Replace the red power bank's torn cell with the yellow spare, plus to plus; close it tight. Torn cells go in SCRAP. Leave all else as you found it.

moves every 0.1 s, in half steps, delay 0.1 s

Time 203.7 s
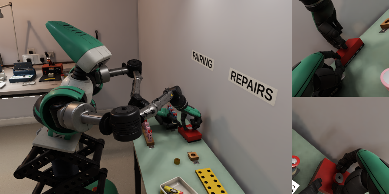C522 R551638487500600500595500530031t515524624i524570625m506570625r490540566l478540559e484586406 L527648498538592495408538511000t533422594i529387620m505460565r490462558l478463554e481592587

L500506500
R501498498t500504500i500496500m500495500 Li500505502
Li500506502
R501498498500502500500i500496500m500495500
Rt500500501i500496500m500495500 Li500507503
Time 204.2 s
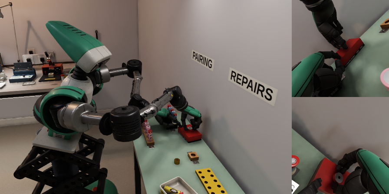C522 R551638487500600500595500530026t515526624i524567625m506567625r490540566l478540559e484586406 L527648498538592495408539511000t533422594i529387620m505460565r490462558l478463554e481592587

R500498500500504500500t500498500i500496500m500495500 Li500507503
R500500500500504500500i500496500m500495500 Li500508503
R502500501500506500500i500496501m500499500
R503500499500510500500i500496500 Li500508503
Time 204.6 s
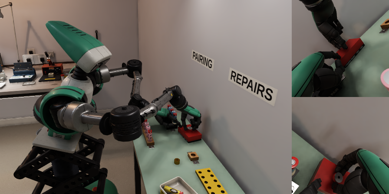C522 R551638487500600500596500528022t515525624i524563625m506562626r490540566l478540559e484586406 L527648498539592495409539511000t533422594i529388621m505460565r490462558l478463554e481592587

R501502498500522500500i500495500 Li500508503
R501502498500540500500i500494499
R503502499501550498500t500505499i500497499m500497499r500500499 Li500509503
R503502499499548497500t501512498i499495498m500493498r500500497l501500498
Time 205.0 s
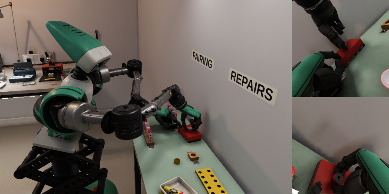C522 R551638487500600500599500511021t515525624i524559626m506562626r490540566l478540559e486586409 L527648498539592495409539511000t533422594i529389621m505460565r490462558l478463554e481592587

R503502499498540499500t501518496i498493497m500491496e513490531
R503502499500532500500t502512497i498495498m500494497r500500497l501500497 Li499509503
R503500499500522500500r500500497 Li499510503
R501500498t504513496i499495498m499493497r500500497l500500498
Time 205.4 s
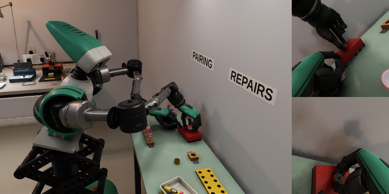C522 R552639487500600500598500480016t513527624i524557625m507561625r490540563l479540557e488584415 L527648498539592495409539511000t533422594i529389621m505460565r490462558l478463554e481592587

Rt505515496m499492497r500500497l500500498
Rt505517495i499494497m499491496r500500497l500501498 Li499510503
Ri498494498l500501498
Rt503508498i499497499m500496498r500500499l500500499 Li499510503
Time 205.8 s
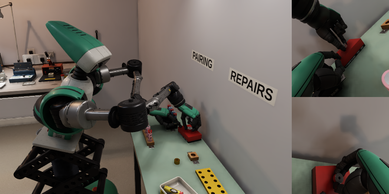C522 R552639487500600500597500476016t513528623i524557624m506560625r491540559l479540554e489584416 L527648498539592495409539511000t533422594i529389621m505460565r490462558l478463554e481592587

Rt500499500i500500501m500501500r500500501l500499501
Rt500499500i500501500r500500502
R501500498500502500500t500498500i500502500m500502500
Ri500502499m500502500 Li499511503
Rt500498500i500502500m500503500
Rt501494500i500511500m500508500r500500502l500500502
